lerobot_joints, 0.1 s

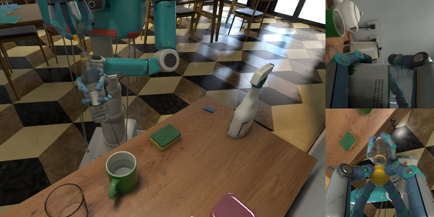R joints 105 18 -72 76 97 -81 -143, 451 92 346, 14 20 -97, -72 -65 -24, 24, tips 0 -20 122, 19 0 122, 0 18 122, -19 0 122. L joints 24 14 -56 100 -67 -80 -58, 510 126 194, 96 27 11, -26 61 75, 33, tips 0 26 120, 24 0 119, 0 -21 119, -19 0 118. Torso joints 527. Camera 964 330 544, -77 0 -64, -5 100 6
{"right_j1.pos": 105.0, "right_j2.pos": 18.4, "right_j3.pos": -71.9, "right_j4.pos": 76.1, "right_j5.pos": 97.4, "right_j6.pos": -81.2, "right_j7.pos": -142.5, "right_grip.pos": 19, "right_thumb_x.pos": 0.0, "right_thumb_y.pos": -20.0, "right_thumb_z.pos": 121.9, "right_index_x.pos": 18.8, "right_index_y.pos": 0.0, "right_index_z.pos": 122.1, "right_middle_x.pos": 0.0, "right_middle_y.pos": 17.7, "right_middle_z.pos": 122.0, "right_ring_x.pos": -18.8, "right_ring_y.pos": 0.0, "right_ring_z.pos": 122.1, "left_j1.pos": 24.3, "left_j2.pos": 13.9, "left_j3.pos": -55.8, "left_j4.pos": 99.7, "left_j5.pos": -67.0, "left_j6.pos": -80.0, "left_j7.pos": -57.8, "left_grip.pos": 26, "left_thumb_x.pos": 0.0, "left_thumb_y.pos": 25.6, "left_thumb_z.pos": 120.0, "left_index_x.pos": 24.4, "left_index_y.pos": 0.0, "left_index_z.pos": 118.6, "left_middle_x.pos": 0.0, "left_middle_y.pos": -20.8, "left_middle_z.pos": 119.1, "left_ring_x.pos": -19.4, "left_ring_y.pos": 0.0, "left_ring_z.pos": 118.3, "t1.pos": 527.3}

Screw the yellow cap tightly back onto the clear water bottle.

{"right_j1.pos": 102.3, "right_j2.pos": 20.2, "right_j3.pos": -73.9, "right_j4.pos": 82.9, "right_j5.pos": 91.8, "right_j6.pos": -74.8, "right_j7.pos": -138.0, "right_grip.pos": 7, "right_thumb_x.pos": 0.0, "right_thumb_y.pos": 4.1, "right_thumb_z.pos": 107.8, "right_index_x.pos": -21.2, "right_index_y.pos": 7.0, "right_index_z.pos": 85.1, "right_middle_x.pos": 0.0, "right_middle_y.pos": -20.3, "right_middle_z.pos": 91.9, "right_ring_x.pos": 20.2, "right_ring_y.pos": 9.0, "right_ring_z.pos": 89.1, "left_j1.pos": 24.3, "left_j2.pos": 13.9, "left_j3.pos": -55.7, "left_j4.pos": 99.8, "left_j5.pos": -67.0, "left_j6.pos": -80.0, "left_j7.pos": -57.9, "left_grip.pos": 15, "left_thumb_x.pos": 0.0, "left_thumb_y.pos": 12.0, "left_thumb_z.pos": 115.5, "left_index_x.pos": 8.8, "left_index_y.pos": 0.0, "left_index_z.pos": 113.4, "left_middle_x.pos": 0.0, "left_middle_y.pos": -0.8, "left_middle_z.pos": 110.6, "left_ring_x.pos": -3.0, "left_ring_y.pos": 0.0, "left_ring_z.pos": 112.2, "t1.pos": 527.1}
